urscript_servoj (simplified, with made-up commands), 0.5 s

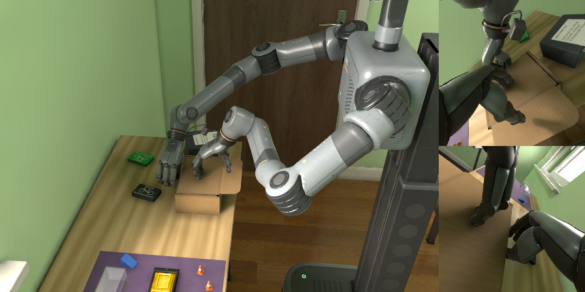R joints 67 28 -79 60 111 -39 -52, 649 12 51, 5 7 -100, 20 98 8, 28, tips 17 25 123, 26 69 125, 6 69 125, -15 69 121. L joints 46 37 -71 111 26 -82 82, 512 7 101, -14 -1 -99, -99 0 14, 75, tips 17 -2 124, 28 -95 125, 6 -92 124, -17 -92 121. Torso joints 720. Base. Camera 377 1159 995, 8 -82 -57, -100 -10 0
right: servoj([1.1722, 0.4818, -1.3752, 1.0421, 1.9379, -0.6778, -0.9123])
right: rq_move(182)
right: set_thumb([0.017, 0.025, 0.123])
right: set_index([0.026, 0.069, 0.125])
right: set_middle([0.006, 0.069, 0.125])
right: set_ring([-0.015, 0.069, 0.121])
left: servoj([0.8067, 0.6478, -1.2377, 1.9352, 0.4573, -1.4310, 1.4331])
left: rq_move(55)
left: set_thumb([0.017, -0.002, 0.124])
left: set_index([0.028, -0.095, 0.125])
left: set_middle([0.006, -0.092, 0.124])
left: set_ring([-0.017, -0.092, 0.121])
set_torso([0.720])
set_base([0.000, 0.000, 0.0000])

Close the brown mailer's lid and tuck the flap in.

right: rq_move(181)
right: set_index([0.025, 0.069, 0.125])
right: set_ring([-0.014, 0.069, 0.121])
left: servoj([0.7941, 0.6553, -1.2449, 1.9629, 0.4345, -1.4423, 1.4481])
left: rq_move(2)
left: set_thumb([0.016, 0.009, 0.123])
left: set_index([0.029, -0.103, 0.125])
left: set_middle([0.006, -0.109, 0.123])
left: set_ring([-0.018, -0.102, 0.121])
set_base([0.000, 0.000, 0.0002])
